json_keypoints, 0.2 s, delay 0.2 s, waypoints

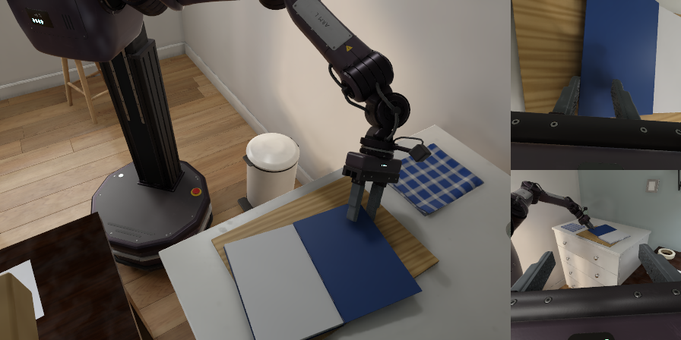R 372 -100 328, 4 100 -7, 100 -4 4, 110. L 363 787 39, 62 -1 -79, 51 -75 41, 40. Camera 812 675 599, -66 -16 -73, -25 97 2
{"right": {"points": [367.3, -219.9, 336.3, 307.1, -98.0, 324.8, 436.9, -102.6, 330.6]}, "left": {"points": [288.7, 788.4, 133.8, 378.0, 764.5, 51.7, 347.1, 810.0, 26.9]}}

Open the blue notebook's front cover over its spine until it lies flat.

{"right": {"points": [367.5, -220.0, 336.1, 307.3, -98.0, 324.7, 437.1, -102.7, 330.6]}, "left": {"points": [284.0, 796.6, 131.9, 373.2, 772.8, 49.6, 342.4, 818.1, 25.0]}}
